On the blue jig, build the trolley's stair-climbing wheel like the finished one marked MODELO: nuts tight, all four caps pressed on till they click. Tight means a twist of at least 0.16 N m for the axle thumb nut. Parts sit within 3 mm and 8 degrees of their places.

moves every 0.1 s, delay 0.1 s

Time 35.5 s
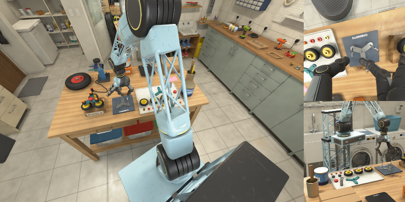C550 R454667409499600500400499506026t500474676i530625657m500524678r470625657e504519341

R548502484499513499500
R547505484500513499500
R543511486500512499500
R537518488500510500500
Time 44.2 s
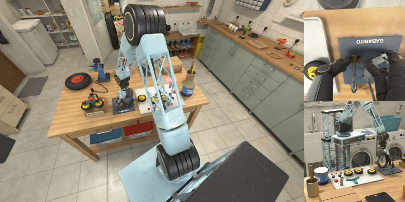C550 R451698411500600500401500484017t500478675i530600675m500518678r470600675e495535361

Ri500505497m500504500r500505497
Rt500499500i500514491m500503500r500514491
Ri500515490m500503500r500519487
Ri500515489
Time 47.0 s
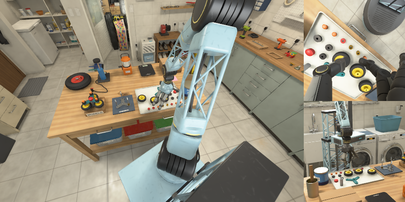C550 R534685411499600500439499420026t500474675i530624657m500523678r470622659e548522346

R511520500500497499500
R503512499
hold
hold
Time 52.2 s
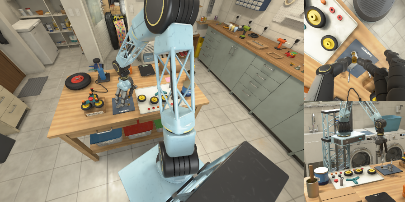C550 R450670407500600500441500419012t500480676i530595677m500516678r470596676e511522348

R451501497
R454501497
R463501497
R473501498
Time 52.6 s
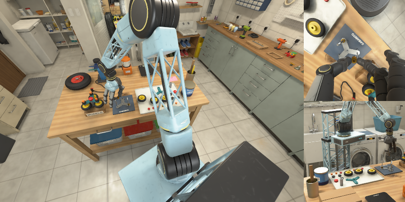C550 R431670406500600500441500419012t500480676i530595677m500516678r470596676e501526352

R486501499
hold
hold
hold
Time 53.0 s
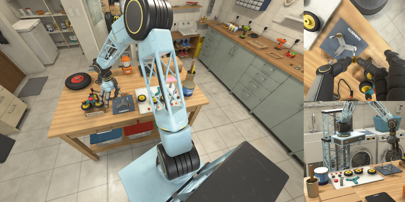C550 R427671405500600500441500419012t500480676i530595677m500516678r470596676e499527353

hold
hold
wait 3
R500504501
R500509501
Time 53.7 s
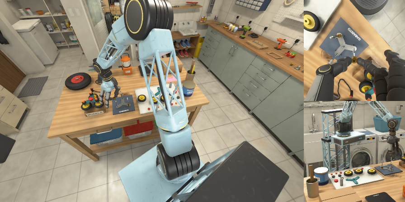C550 R427671406500600500441500419012t500480676i530595677m500516678r470596676e499528353

R500511501
R500511500
R500512499
R500516500
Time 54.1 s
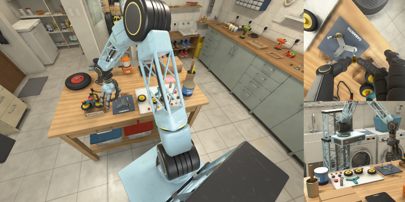C550 R427676406500600500442500419012t500480676i530595677m500516678r470596676e497530356

R501522500
R501528500
R500531500
R500530500
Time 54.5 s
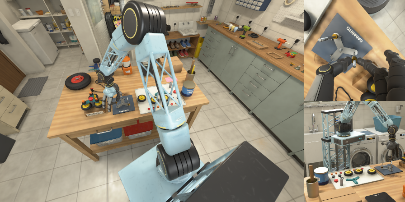C550 R427688406500600500441500419012t500480676i530595677m500516678r470596676e493535361

R500524500
R500518500
R500513500
R500510500
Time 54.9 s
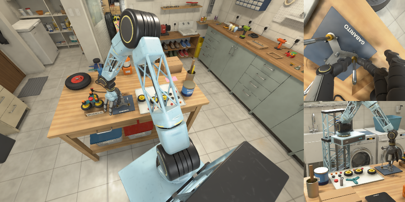C550 R427697406500600500441500419012t500480676i530595677m500516678r470596676e490540364

R501505500
hold
hold
hold
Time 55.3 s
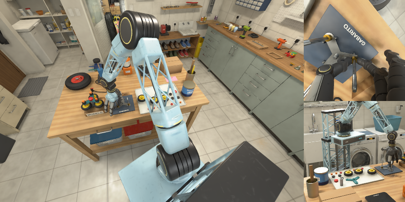C550 R427698406500600500442500419012t500481676i530595677m500516678r470596676e490540365

Rt500504498m500494498
Rt500499500m500499500
Rm500501500
Rt500499500
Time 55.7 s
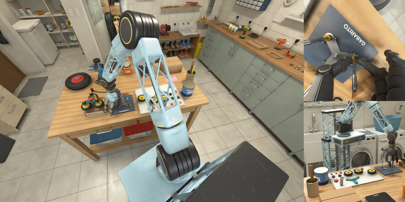C550 R427698406500600500441500419015t500479676i530595677m500518678r470596676e490540365

Rt500499500m500501500
Rt500499500
Rt500495500i500502499m500505500r500502499
Ri500515491r500514492
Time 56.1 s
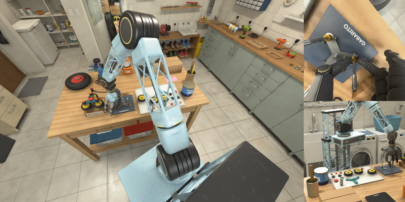C550 R427698406500600500441500419018t500477676i530595677m500519678r470596675e490540365

Rt500497500i500521488r500520488
Ri500522486r500520488
Ri500515489r500515489
Rr500509493
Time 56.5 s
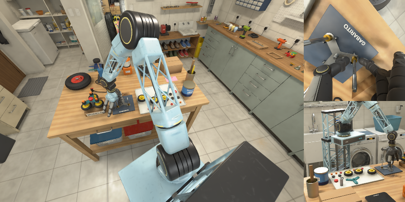C550 R427698406500600500441500419025t500475676i530619662m500523678r470620661e490540365

R500493500i500505496r500504496
R500482500i500505496r500503497
R500468499r500505496
R500457499r500503497
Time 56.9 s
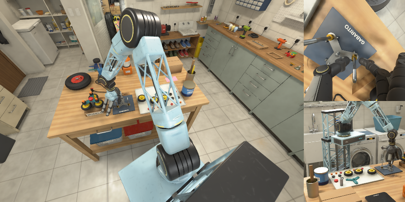C550 R427691406500600500442500419025t500475676i530623658m500523678r470620661e492536362

R503451500i500502498
R508451501r500505496
R521462501500501500500r500505496
R539480501500502500500
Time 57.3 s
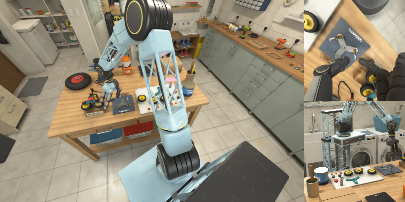C550 R431671406499600501441500419025t500475676i530623659m500523678r470622660e501526352

R551493502499503499500r500503497
R555499503499503499500
R554502502499503500500
R554503502500503500500
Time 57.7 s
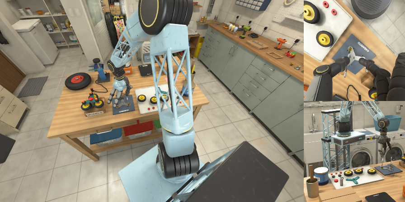C550 R454669406499600500438500422025t500475676i530623659m500523678r470624657e513520346

R555504503500503499500
R554504502500503499500
R554504502500503500500
R554503502500503500500
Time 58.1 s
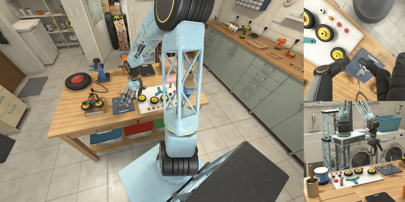C550 R478671407499600500434500425025t500475676i530623659m500523678r470625657e523517342

R554504502499503499500
R553505502500502499500
R552506502500502499500
R550507501500503500500
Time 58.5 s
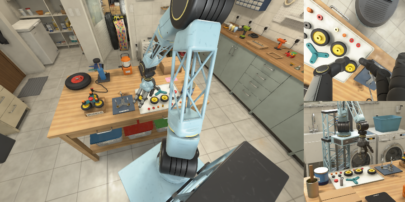C550 R501673408500600500432500427025t500475676i530623659m500523678r470625657e532516340

R547511502500503500500
R544515502500502499500
R539520501500502499500
R532525501
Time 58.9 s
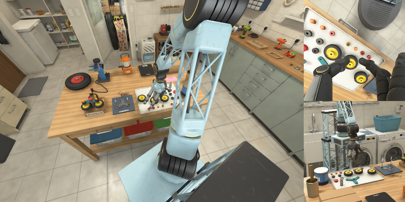C550 R520680409500600500429500429025t500475676i530623659m500523678r470625657e540518342

R522528501500501500500
R511526501
R503518500
R500508499
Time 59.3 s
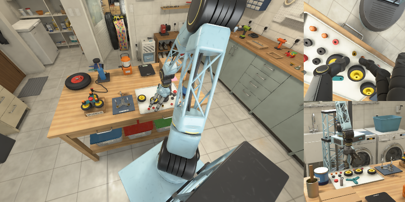C550 R526690409499600500429499430025t500475676i530623659m500523678r470625657e544523349

R500501500
hold
hold
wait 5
R500508500
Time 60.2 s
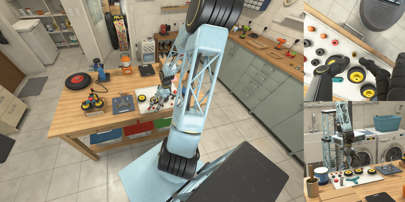C550 R526691409500600500429500430025t500475676i530623659m500523678r470625657e543523350

R500516501
R500520501
R500518500
R500515499
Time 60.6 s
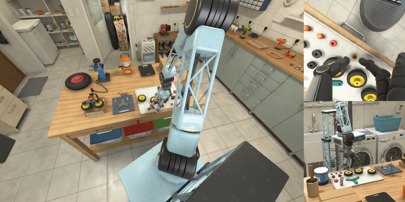C550 R526697409500600500429499430025t500475676i530623659m500523678r470625657e543527356

R500511500
R500506500
hold
hold
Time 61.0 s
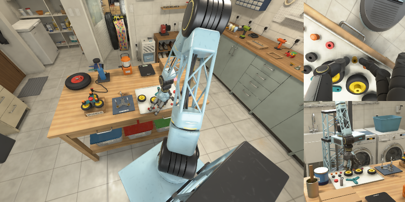C550 R526701409500600500429500430025t500475676i530623659m500523678r470625657e542529358

hold
Rt500502500i500502498m500498500
Rt500505500m500495500
Rm500495500
Rt500505500m500495500
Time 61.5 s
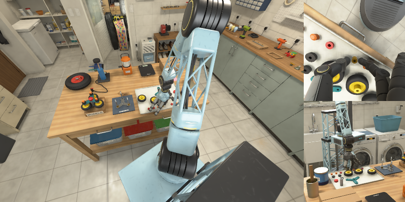C550 R526701409500600500429500430018t500478676i530622659m500520678r470625657e542529358

Rt500505500m500495500
Rt500505500m500494500
Rt500502499m500496498
Rt500504498i500500499m500492496r500496504
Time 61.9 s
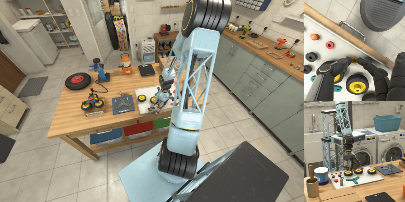C550 R526701409500600500429500430013t500481676i530622660m500517679r470625657e542529358

Rt500507497i500496503m500488495r500493506
Ri500493506r500493506
R499499500t500508497i500494505r500492506
R499497500i500495503r500492506
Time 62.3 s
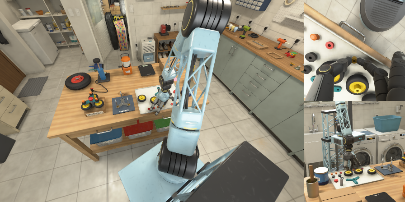C550 R526701409500600500429500430012t500481676i530614666m500516678r470617663e542529358

R500494500i500495503r500492506
R500486500r500492505
R499477500500501500500r500492505
R495465501500504500500i500504497r500493504
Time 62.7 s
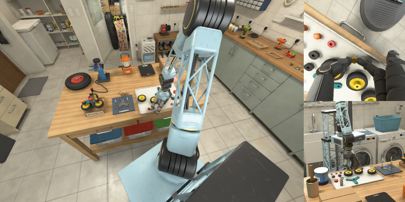C550 R526693409500600500428500431012t500481675i530603673m500516678r470606671e543526354

R489456502500507500500i500505497r500493504
R479455504500512500500
R469459506499518500500r500495502
R459469508499524500500
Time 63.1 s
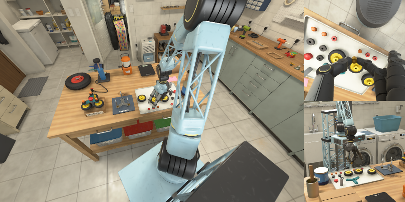C550 R517677411500600500417500445012t500481675i530607671m500516678r470600674e537517341

R453478510499528500500r500496501
R449486511500530500500r500496502
R447492512500531500500
R446497511500531500500
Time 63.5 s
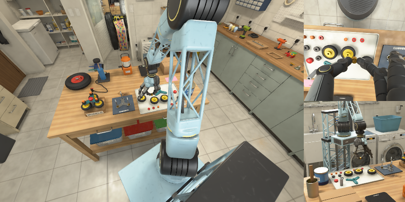C550 R493669416500600500400500492012t500481675i530608670m500516678r470595676e524516341

R446500511500531500500
R447501511500532500500
R447501511500532501500
R447500511500531501500
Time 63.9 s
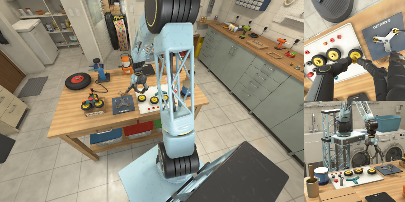C550 R473670421500600500406500534012t500481675i530608670m500516678r470594677e510520346

R448500510500531500500
R449501511501530500500
R450501510501529501500
R453501510501528501500
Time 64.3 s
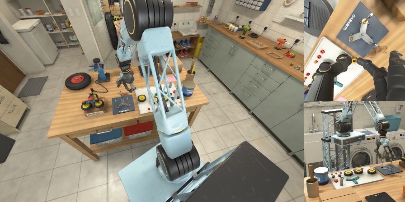C550 R450670425500600500431500572012t500481675i530608670m500516678r470594677e495526349

R457501509500526500500
R465501507500521500500
R475501505501515501500
R487500503501508501500
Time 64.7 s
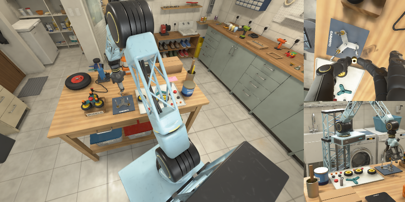C550 R435670429500600500457500590012t500481675i530608670m500516678r470594677e484531350

hold
hold
hold
hold
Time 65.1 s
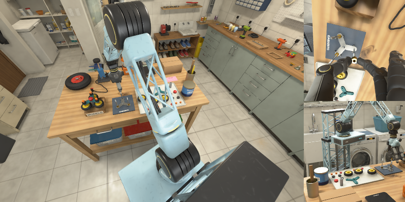C550 R434670429500600500459500591012t500481675i530608670m500516678r470594677e483532351

hold
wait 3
R500505500
R501510501
R501511501
